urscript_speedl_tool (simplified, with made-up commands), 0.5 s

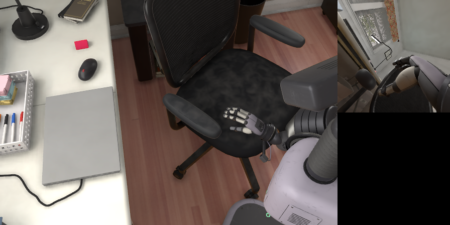R 163 1006 646, -86 32 39, -32 -94 6, 74, tips 12 -4 105, 18 82 105, 3 83 106, -10 83 102. Camera 1658, -4 82 57, 100 5 0

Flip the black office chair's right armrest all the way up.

speedl(in_tool([0.022, -0.029, 0.010, -0.05, 0.08, 0.07]), a=5)
rq_move(21)
set_thumb([0.000, 0.000, 0.000])
set_index([0.000, 0.000, 0.000])
set_middle([0.000, 0.000, 0.000])
set_ring([0.000, 0.000, 0.000])
